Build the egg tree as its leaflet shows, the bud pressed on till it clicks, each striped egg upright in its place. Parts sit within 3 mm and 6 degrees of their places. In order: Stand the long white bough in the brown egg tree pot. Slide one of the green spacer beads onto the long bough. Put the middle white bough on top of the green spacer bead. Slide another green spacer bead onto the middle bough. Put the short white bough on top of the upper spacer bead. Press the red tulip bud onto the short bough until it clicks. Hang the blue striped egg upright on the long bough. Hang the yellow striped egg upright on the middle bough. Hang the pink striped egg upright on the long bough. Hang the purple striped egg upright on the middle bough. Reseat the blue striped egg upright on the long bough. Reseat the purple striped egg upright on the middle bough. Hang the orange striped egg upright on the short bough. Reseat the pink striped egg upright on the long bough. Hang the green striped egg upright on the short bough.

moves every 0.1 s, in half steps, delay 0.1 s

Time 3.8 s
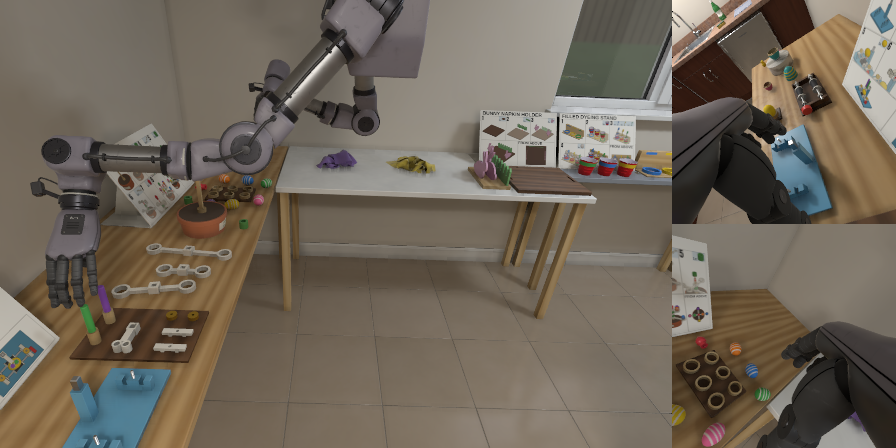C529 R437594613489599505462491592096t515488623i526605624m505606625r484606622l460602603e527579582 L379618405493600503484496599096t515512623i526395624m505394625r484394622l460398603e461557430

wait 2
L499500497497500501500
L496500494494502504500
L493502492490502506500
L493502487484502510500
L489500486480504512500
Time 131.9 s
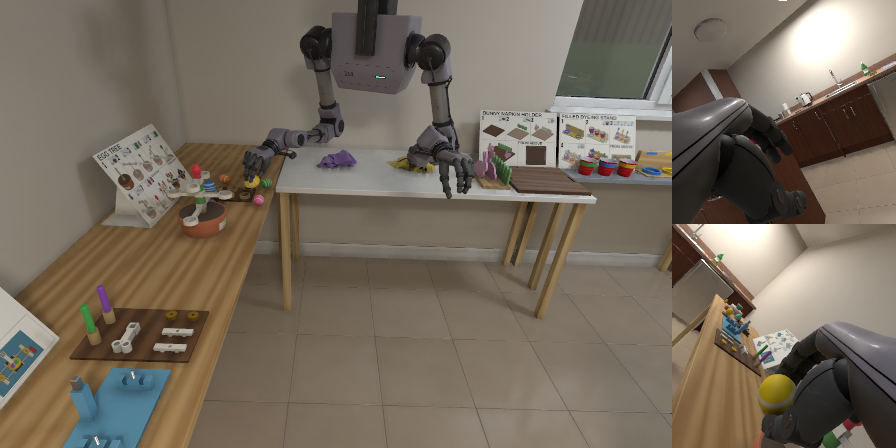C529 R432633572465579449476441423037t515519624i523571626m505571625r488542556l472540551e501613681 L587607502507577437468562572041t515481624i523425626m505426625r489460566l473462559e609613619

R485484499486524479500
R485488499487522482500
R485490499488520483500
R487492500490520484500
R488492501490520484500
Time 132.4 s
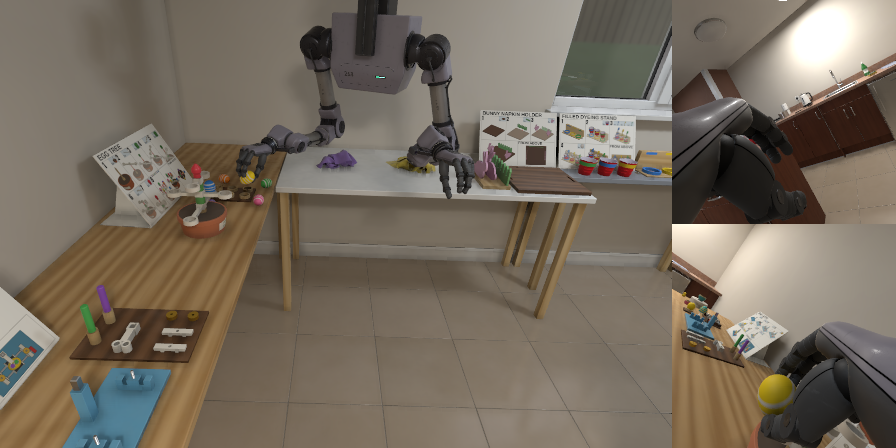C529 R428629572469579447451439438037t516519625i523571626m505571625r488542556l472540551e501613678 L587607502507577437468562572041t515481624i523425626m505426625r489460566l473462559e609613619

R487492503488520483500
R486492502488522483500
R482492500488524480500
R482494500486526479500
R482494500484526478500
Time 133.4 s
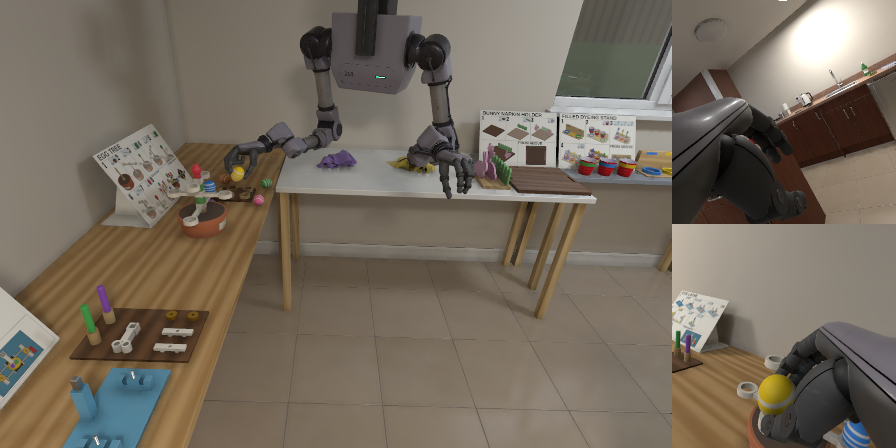C529 R420627572474576441412456482037t516519625i523571626m505571625r488542556l472540551e499614672 L587607502507577437468562572041t515481624i523425626m505426625r489460566l473462559e609613619

R482504500487528478500
R484506501487528478500
R484508501486526479500
R484510501486526479500t500515497
R482510500487526478500
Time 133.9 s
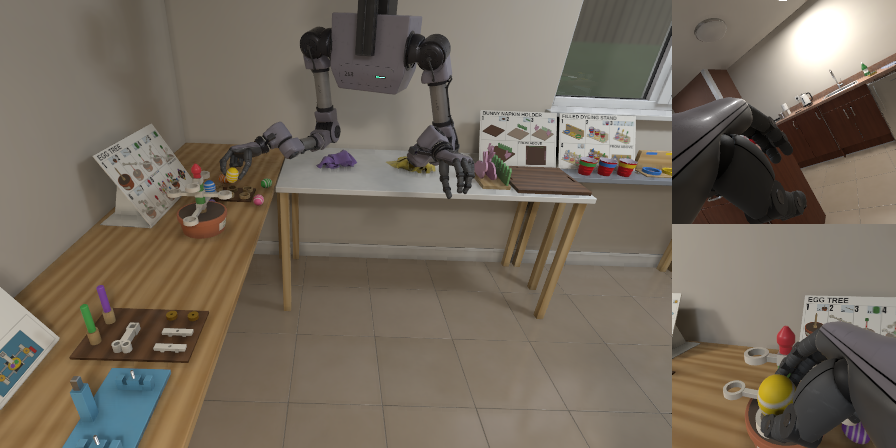C529 R415629573474573437404475510037t516519625i523571626m505571625r488542556l472540551e497615667 L587607502507577437468562572041t515481624i523425626m505426625r489460566l473462559e609613619

R482510500487526478500
R484512501486524479500
R486512502488522480500
R488510501492518485500
R492506498494512490500
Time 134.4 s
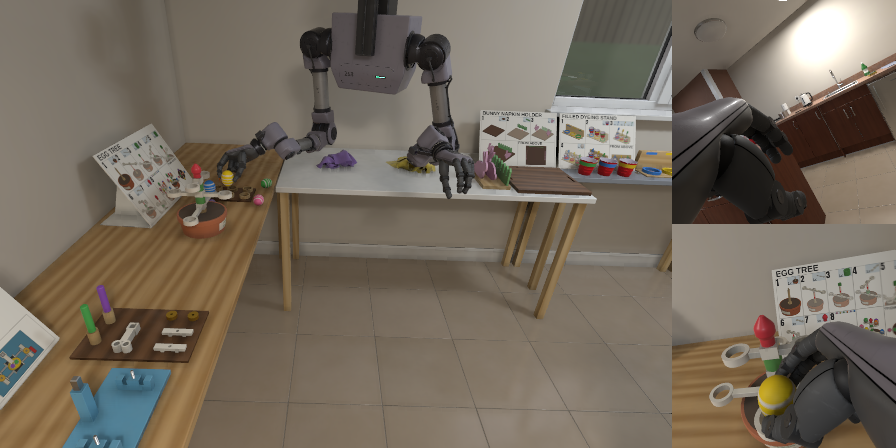C529 R411631573474571434405494531037t515519625i523571626m505571625r488542556l472540551e493616662 L587607502507577437468562572041t515481624i523425626m505426625r489460566l473462559e609613619

R496504500498506495500
R499502502
hold
hold
R499504493503500499500
R498508486504500497500
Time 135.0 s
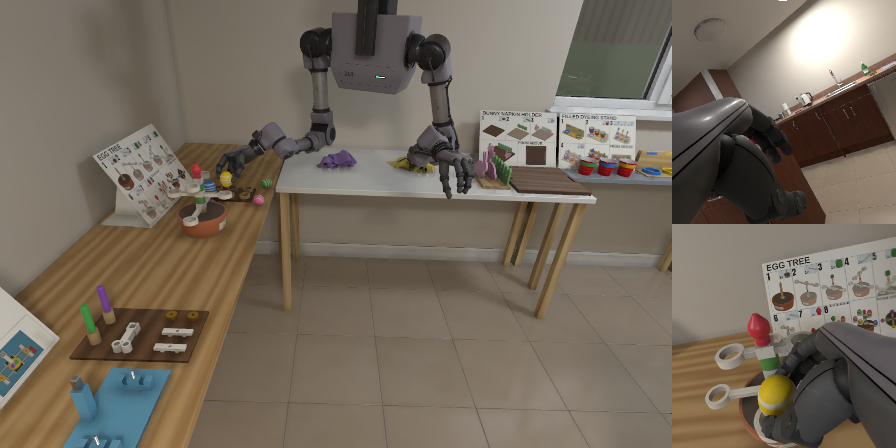C529 R410632573474570434407500536037t515519625i523571626m505571625r488542556l472540551e491616661 L587607502507577437468562572041t515481624i523425626m505426625r489460566l473462559e609613619

R497512479504500496500
R497516480506500496500
R497518487
R498518495503500499500
R499514497
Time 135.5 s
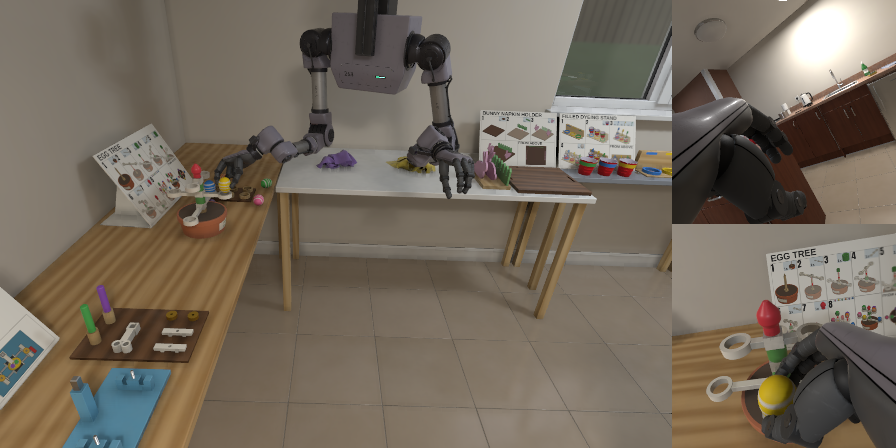C529 R410636568476574437407501536037t515519625i523571626m505571625r488542556l472540551e490616656 L587607502507577437468562572041t515481624i523425626m505426625r489460566l473462559e609613619

R498508499
R500504500
hold
Rt502515497
hold
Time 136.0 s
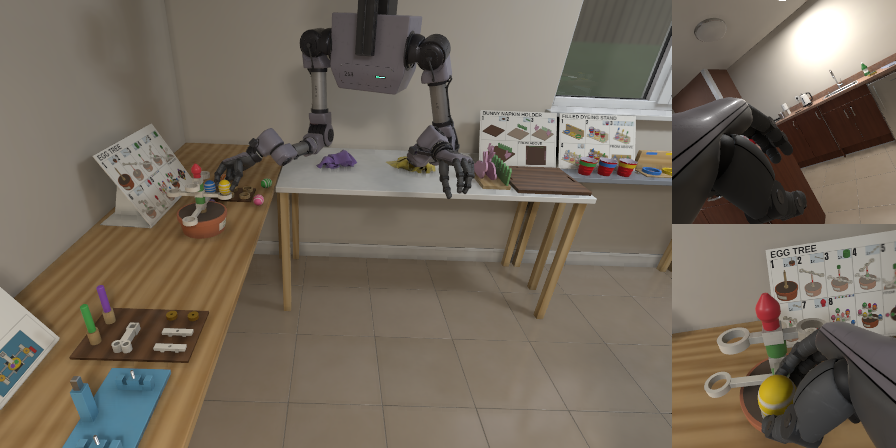C529 R409638568476574437407501536037t515519625i523571626m505571625r488542556l472540551e490616656 L587607502507577437468562572041t515481624i523425626m505426625r489460566l473462559e609613619

Rt502512498i500495499m500494498
Rt500504500i500498500m500498500
Rt499500500i500501500m500501500
Rt499499500
Ri500501500m500501500
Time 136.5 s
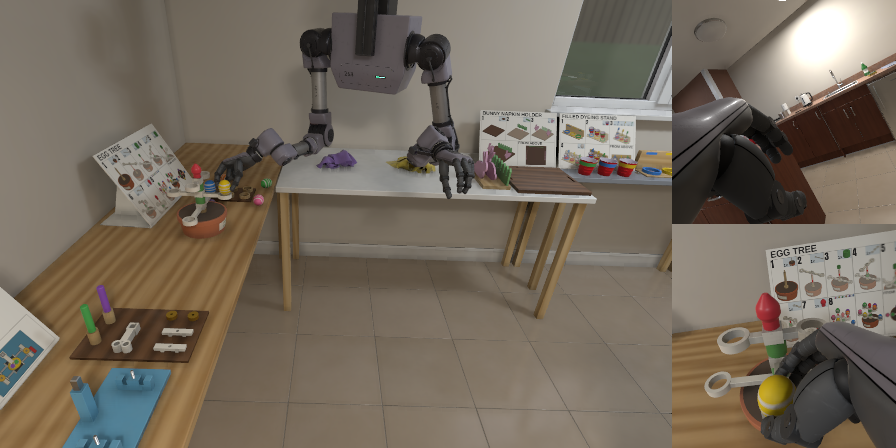C529 R409638568476574437407501536040t515518625i523572626m505572625r488542556l472540551e490616656 L587607502507577437468562572041t515481624i523425626m505426625r489460566l473462559e609613619

Rt500499500i500501500
Rt500497500i500503500m500503500
Rt500494500i501507500m500508500r500499503l500499502
Rt500494500i501508500m500509500r500499505l500498505
Rt501497500m500506500r500499505l501498506
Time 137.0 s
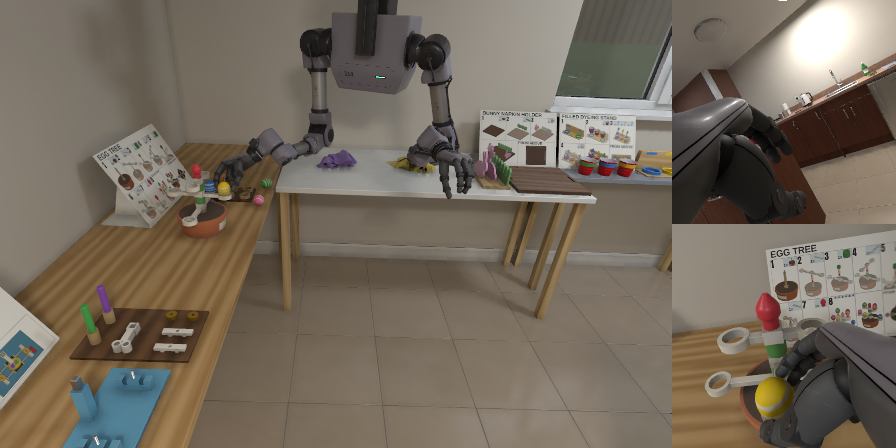C529 R409638568476574437407501536047t514514625i523576626m505576625r488542557l472540552e490616656 L587607502507577437468562572041t515481624i523425626m505426625r489460566l473462559e609613619

Rr500499505l500499505
Rr500499505l500500503
Rl500500502
R502494505
R504486511
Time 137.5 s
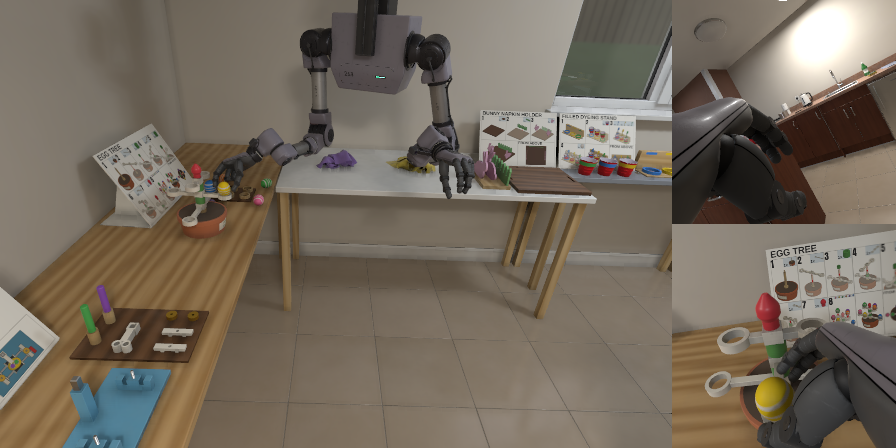C529 R409638568476574437407501536056t515511625i524582626m505582625r489540565l473538559e490616656 L587607502507577437468562572041t515481624i523425626m505426625r489460566l473462559e609613619

R509478522
R512470533t500498500i500502500m500502500
R519476548504496502500i500503500m500503500
R522490558507492504500t500498500
R526514572511490505500
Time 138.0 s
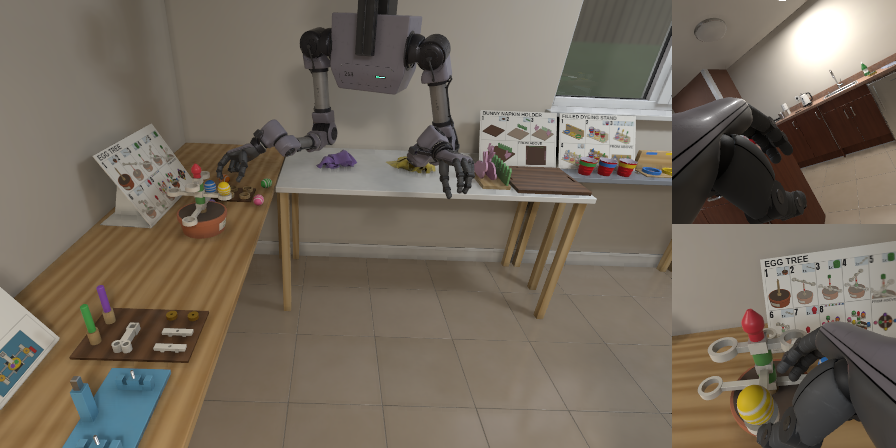C529 R413632577477575438406499535059t515510625i524584626m505584625r489540566l473538559e493616661 L587607502507577437468562572041t515481624i523425626m505426625r489460566l473462559e609613619

R530534578513486509500
R532548583515484510500
R534556587516484508500
R533558586516484508500
R533558586515484510500
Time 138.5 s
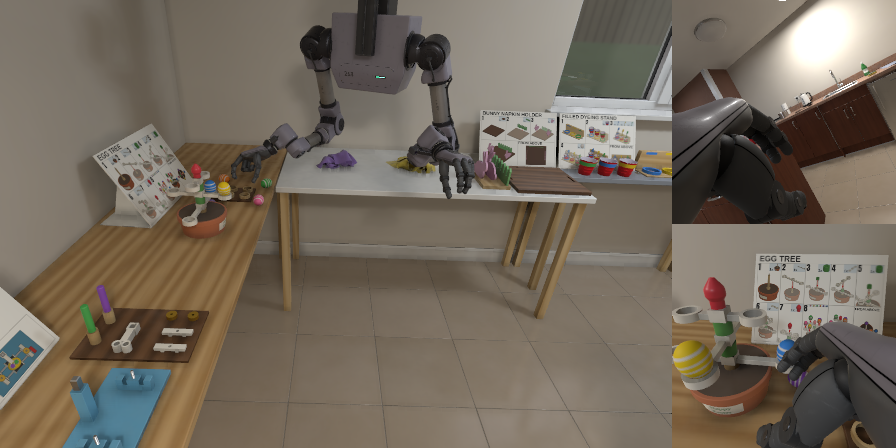C529 R420642597478580444403490523060t515509625i524585626m505585625r489540566l473538559e501612685 L587607502507577437468562572041t515481624i523425626m505426625r489460566l473462559e609613619

R533558586515482510500
R532556583516482508500
R531556581516484508500
R526548572512486506500
R521538556511490505500
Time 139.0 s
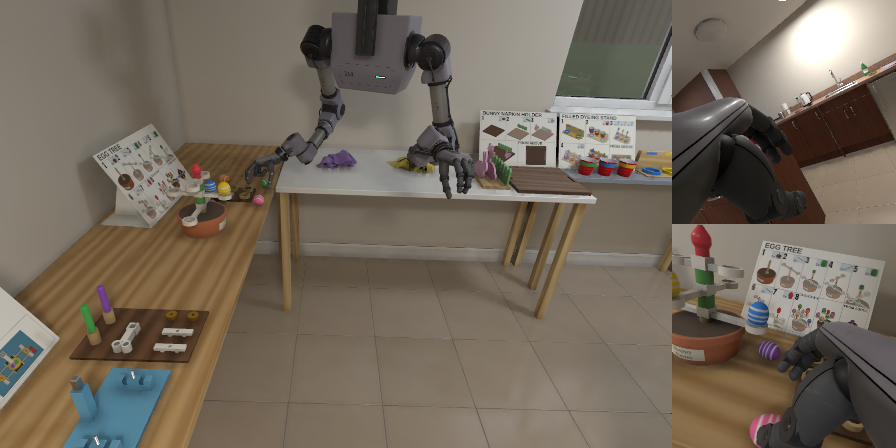C529 R430658621479586454402478504060t515509625i524585626m505585625r489540566l473538559e502601708 L587607502507577437468562572041t515481624i523425626m505426625r489460566l473462559e609613619

R514526539507492504500
R509514518
hold
hold
hold
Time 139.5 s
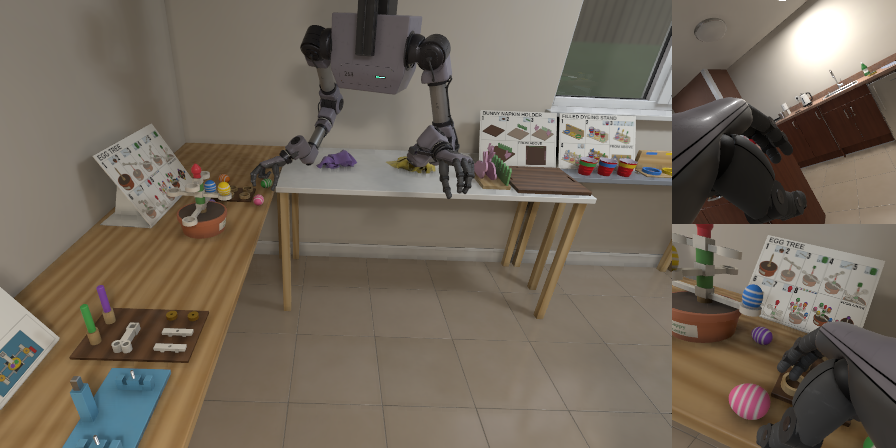C529 R432663628479588457403476498060t515509625i524585626m505585625r489540566l473538559e500596716 L587607502507577437468562572041t515481624i523425626m505426625r489460566l473462559e609613619

hold
hold
R497498501
hold
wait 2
R498506490
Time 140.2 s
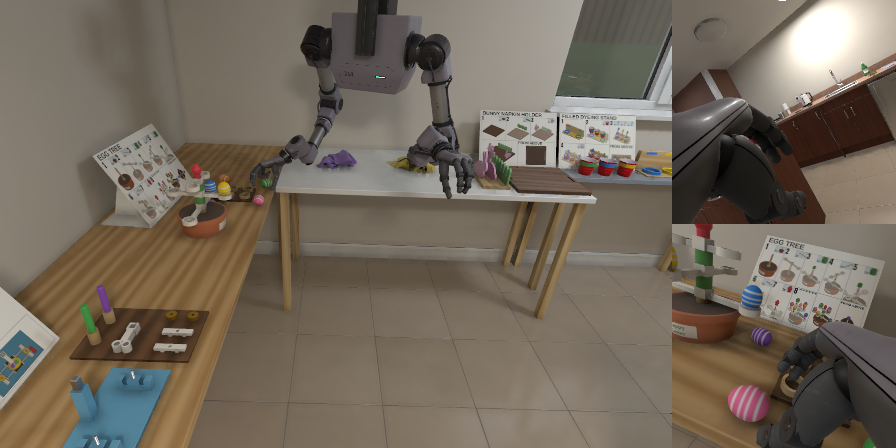C529 R432663628479588457403476498060t515509625i524585626m505585625r489540566l473538559e500596716 L587607502507577437468562572041t515481624i523425626m505426625r489460566l473462559e609613619

R496514482
R491520473502498501500
R490526470
R489530472500498500500
R492530476
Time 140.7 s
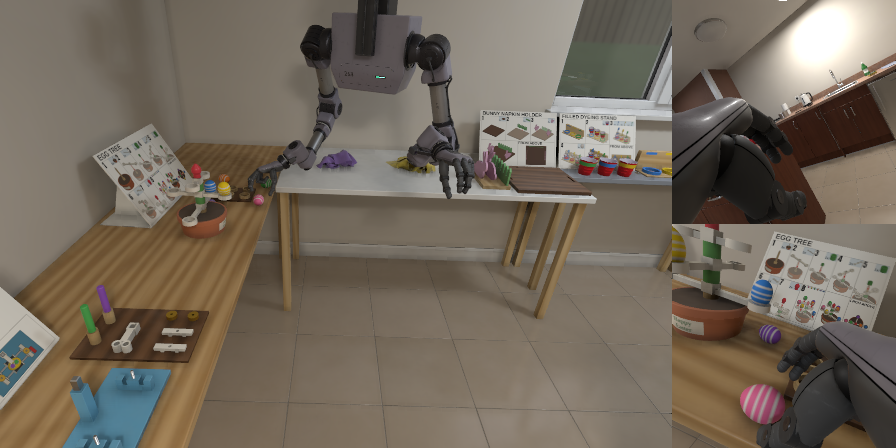C529 R430668623479588457403476497060t515509625i524585626m505585625r489540566l473538559e499600711 L587607502507577437468562572041t515481624i523425626m505426625r489460566l473462559e609613619

R493526483
R495522488
R496516494
R497510496
R499504497
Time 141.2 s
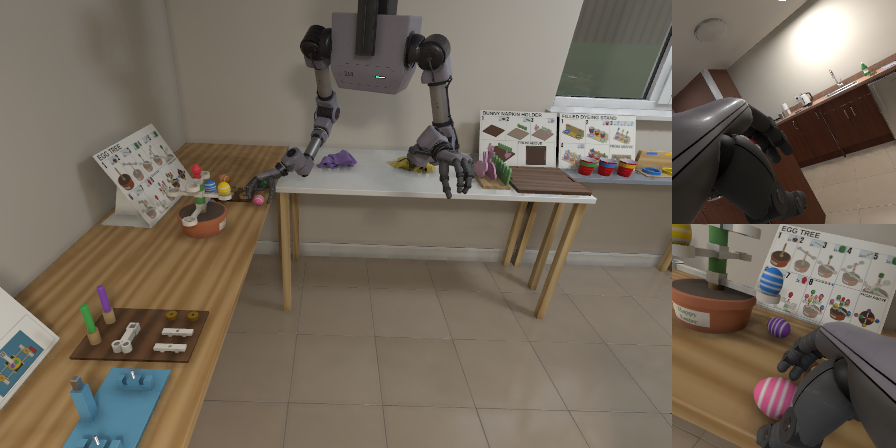C529 R429674619479588457403476497060t515509625i524585626m505585625r489540566l473538559e496604706 L587607502507577437468562572041t515481624i523425626m505426625r489460566l473462559e609613619

hold
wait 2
Rt500502500i500498500m500496500
Rt500504500i500496500m500495500
Rm500495500
Rt500504500i500496500m500495500
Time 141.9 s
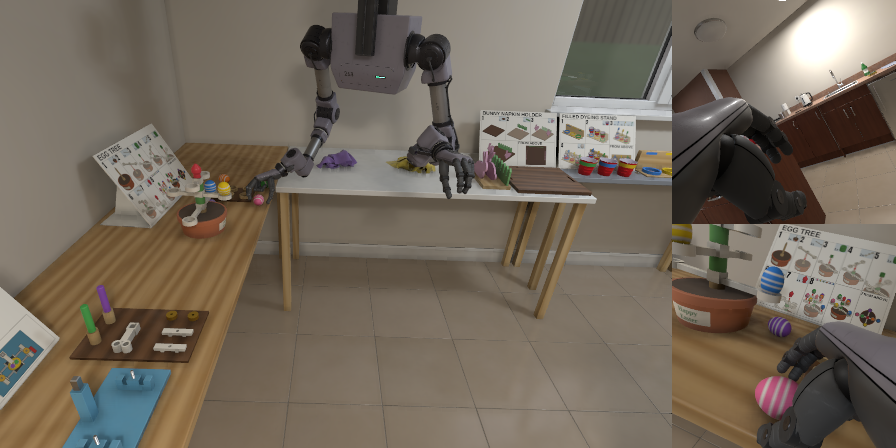C529 R429674619479588457403476497056t515511625i524583626m505582625r489540566l473538559e496604705 L587607502507577437468562572041t515481624i523425626m505426625r489460566l473462559e609613619

Rt500503500i500495500m500495500
Rt500504500i500495500m500495500
Rt500504500i499494500m500495500
Rt500504500i499494500m500495500
Rt500505500i499493500m500495500
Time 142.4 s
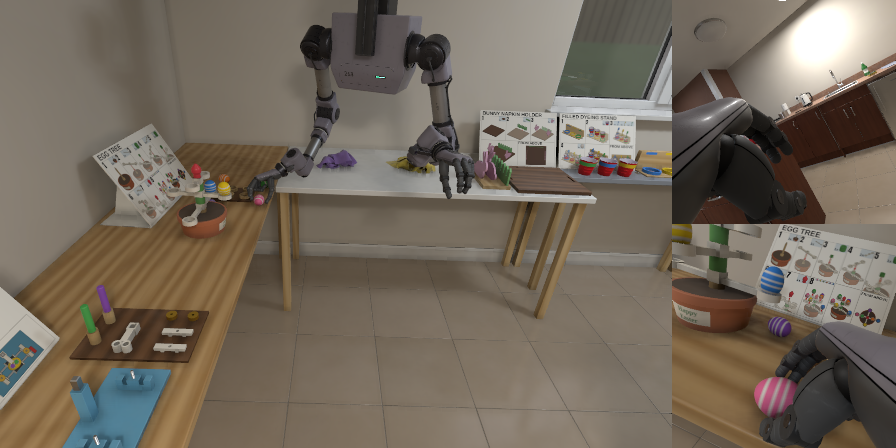C529 R429674619479588457403476497043t515517625i523575626m505574625r489540566l473538559e496604705 L587607502507577437468562572041t515481624i523425626m505426625r489460566l473462559e609613619

Rt500501500i499493500m500499500
Rt500504499i500497499m500498499
Rt500510498i500496498m500496498r500500498l500500499
Rt501517497i500494498m500494498r500500497l500500497
Ri499493498m500494498
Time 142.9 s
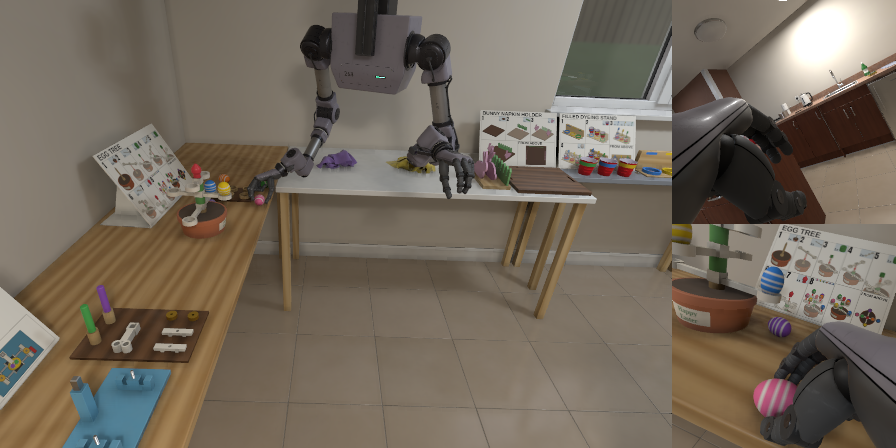C529 R429674619479588457403476497038t515518625i523571625m505571625r489540565l473538559e496604705 L587607502507577437468562572041t515481624i523425626m505426625r489460566l473462559e609613619

Ri499492499m500493498r500500497l500500498
Rr500500497l500500498
Rl500500498
Rr500501497l500500498
hold
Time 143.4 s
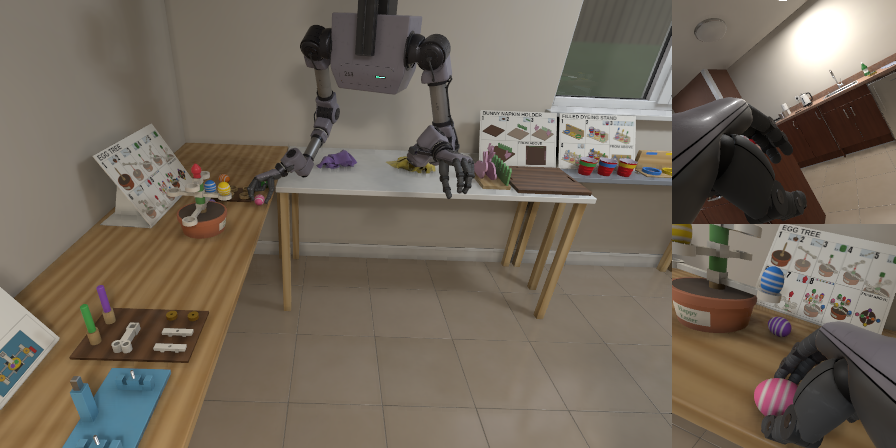C529 R429674619479588457403476497037t515519624i523571626m505571625r489540560l473538555e496604705 L587607502507577437468562572041t515481624i523425626m505426625r489460566l473462559e609613619

R500496500t502516497r500501497l500501498
R499490502
R501476503
R502460501501500503500r500501499l500501498
R504450496502498505500
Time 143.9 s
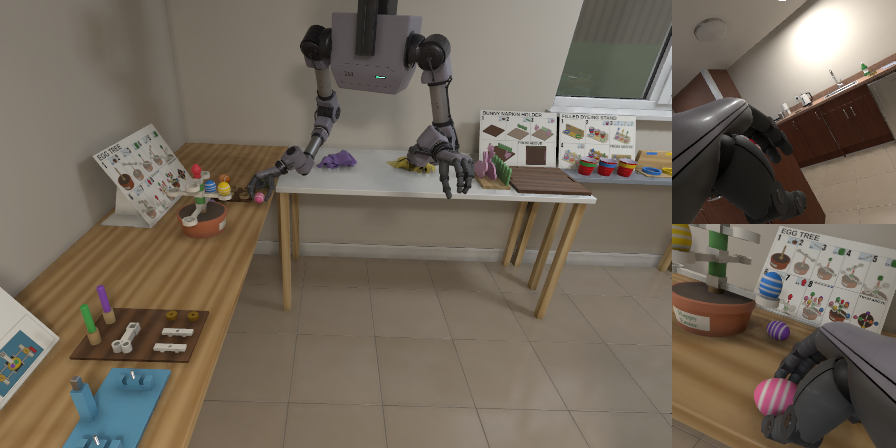C529 R429670619479588457403476497037t515519624i523571626m505571625r488542557l473539552e497603706 L587607502507577437468562572041t515481624i523425626m505426625r489460566l473462559e609613619

R508446488504496511500
R511450479504494518500
R513458462507490526500
R513472444510486530500
R510482427512484529500
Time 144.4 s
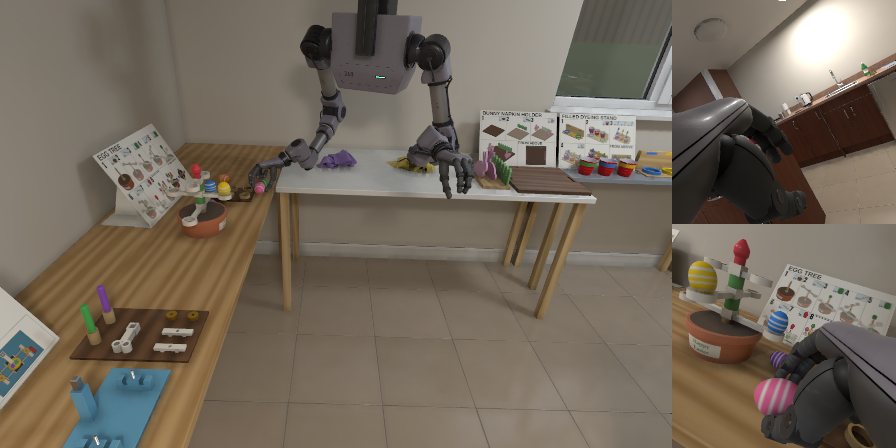C529 R431658613468586460409461490037t515519624i523571626m505571625r488543556l472539551e503602705 L587607502507577437468562572041t515481624i523425626m505426625r489460566l473462559e609613619

R507492416513482527500
R502500407514480525500
R501504397517480524500
R496506393519480521500
R492506393518480518500
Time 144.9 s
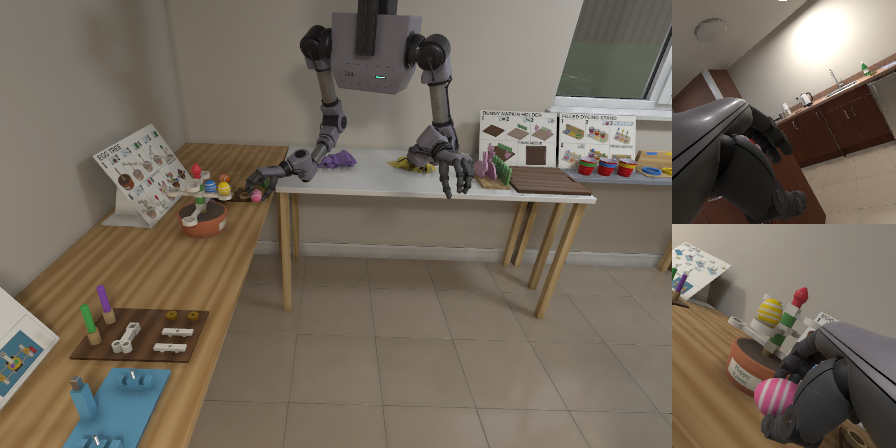C529 R432657589453582466424443469037t515519624i523571626m505571625r488543556l472539551e504610688 L587607502507577436468562572041t515481624i523425626m505426625r489460566l473462559e609613619

R487506393520480517500
R483502393520480517500
R481498392520482517500
R476494398523484516500
R471490398525484517500
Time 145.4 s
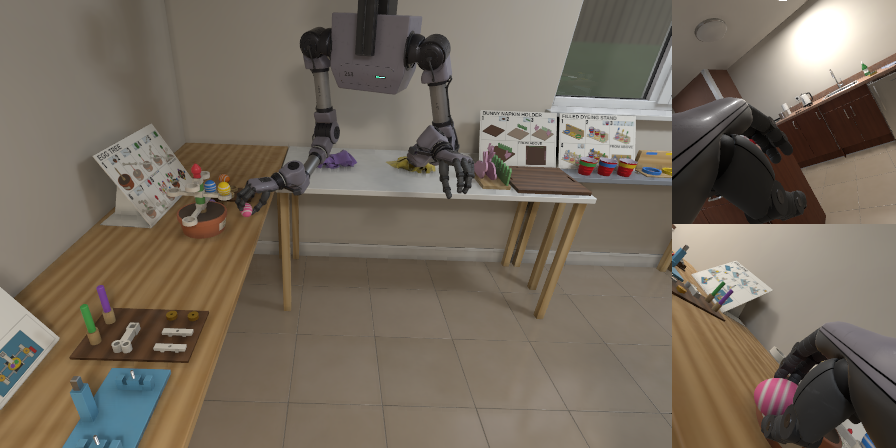C529 R427657561445579473441440446037t515519624i523571626m505571625r488543556l472539551e496615664 L587607502507577437468562572041t515481624i523425626m505426625r489460566l473462559e609613619

R468484403527484518500
R466480409527486518500
R464478417527488518500
R461476426529490519500
R459476439530490520500
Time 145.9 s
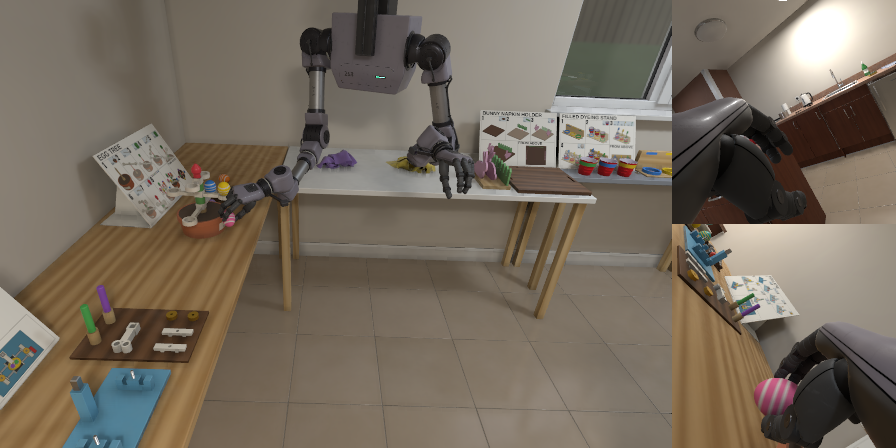C529 R417653537434574485459448425037t515519624i523571626m505571625r488543556l472539551e485613640 L587607502507577436468562572041t515481624i523425626m505426625r489460566l473462559e609613619

R459476452530492520500
R459478466531496518500
R458480477532498516500
R458482485532500516500
R459486497532502516500
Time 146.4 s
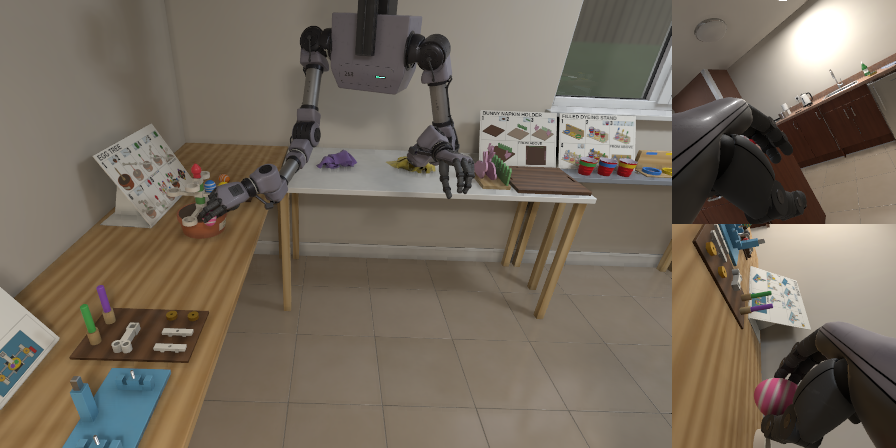C529 R406646527423563502470466411037t515519624i523571626m505571625r488543556l472539551e476607623 L587607502507577437468562572041t515481624i523425626m505426625r489460566l473462559e609613619

R462490508532502516500
R462494517533504514500
R468496524532506512500
R470498528530506511500
R477502527527504509500
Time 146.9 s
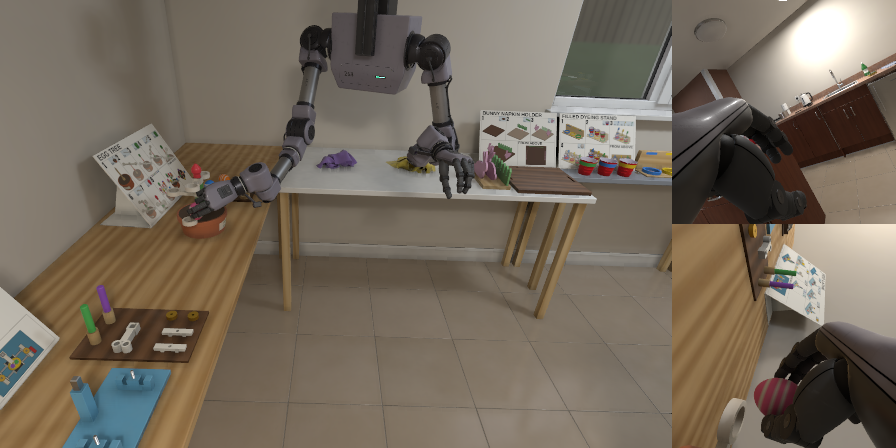C529 R396644531415549521470490405037t515519624i523571626m505571625r488543556l472539551e471603617 L587607502507577437468562572041t515481624i523425626m505426625r489460566l473462559e609613619

R485502521519504507500
R491500513511504505500
R495500506
hold
hold
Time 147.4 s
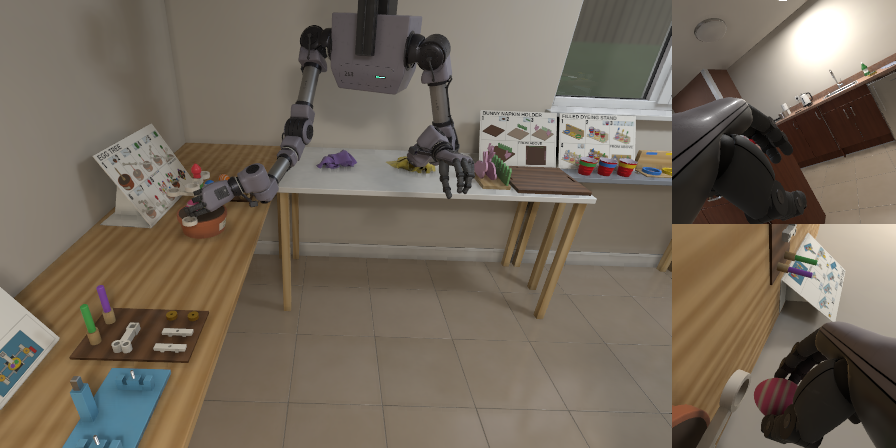C529 R392644536414542529468500405037t515519624i523571626m505571625r488543556l472539551e470602616 L587607502507577437468562572041t515481624i523425626m505426625r489460566l473462559e609613619

hold
R495502502
R489508504501500498500
R484514505
R484518505
R488520505
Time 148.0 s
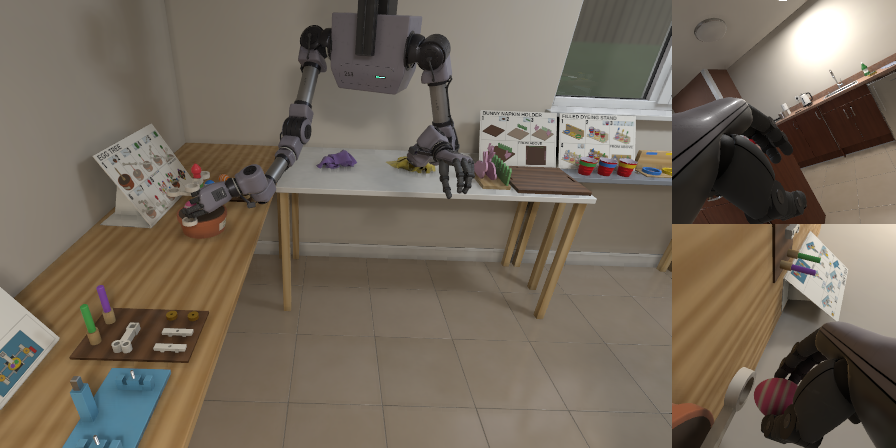C529 R390646536414542529468500405037t515519624i523571626m505571625r488543556l472539551e468601616 L587607502507577437468562572041t515481624i523425626m505426625r489460566l473462559e609613619

R494520504
R497516501
R501512498
R503510499
R503506499
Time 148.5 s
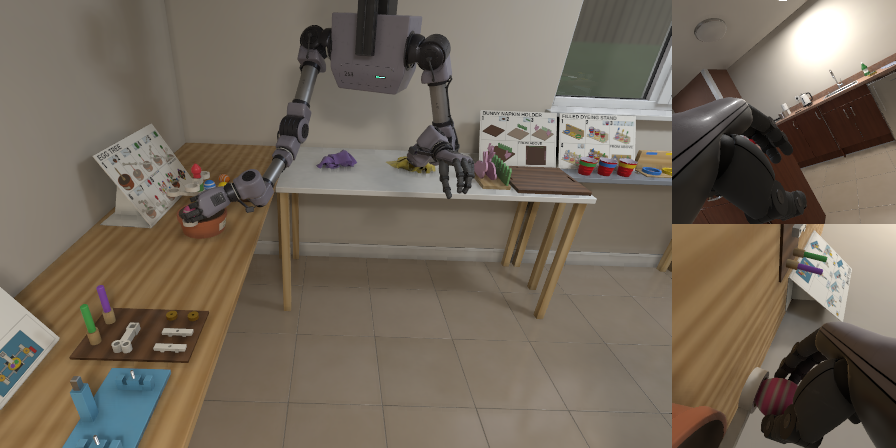C529 R389650537414542529468500405037t515519624i523571626m505571625r488543556l472539551e466600615 L587607502507577437468562572041t515481624i523425626m505426625r489460566l473462559e609613619

hold
hold
hold
R502502501
hold
R504500500
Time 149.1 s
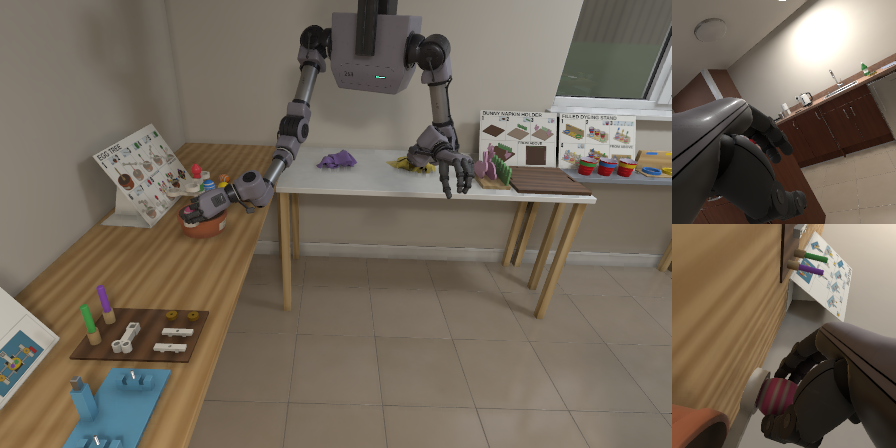C529 R389651537414542529468500405037t515519624i523571626m505571625r488543556l472539551e465600615 L587607502507577437468562572041t515481624i523425626m505426625r489460566l473462559e609613619

hold
hold
hold
Rt501512498i500494498m500495499l500501500
Rt500504500i500498500m500498500
Rt500499500i500501500m500501500l500499500
